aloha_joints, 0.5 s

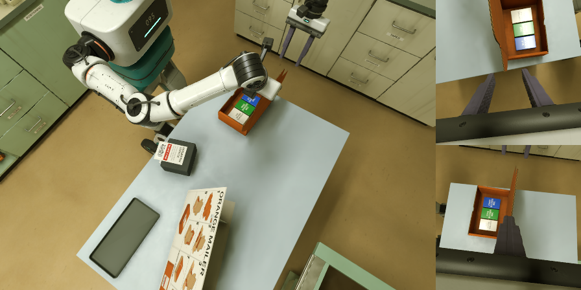R joints 97 15 -63 54 -83 96 -39, 592 -40 291, 6 47 -88, 99 -13 0, 0. L joints 105 19 -97 36 -63 97 -79, 620 184 225, -3 -30 -95, -99 13 -1, 56. Torso joints 314. Base. Camera 681 -493 955, -18 31 -93, 88 47 -1
[1.834, 0.339, -1.694, 0.623, -1.092, 1.688, -1.378, 0.44, 1.693, 0.270, -1.094, 0.941, -1.443, 1.681, -0.687, 0.00, 0.314, 0.000, 0.000, 0.000]

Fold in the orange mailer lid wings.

[1.769, 0.338, -1.695, 0.664, -1.102, 1.625, -1.374, 0.44, 1.692, 0.272, -1.095, 0.945, -1.445, 1.680, -0.685, 0.00, 0.314, 0.000, 0.000, 0.000]
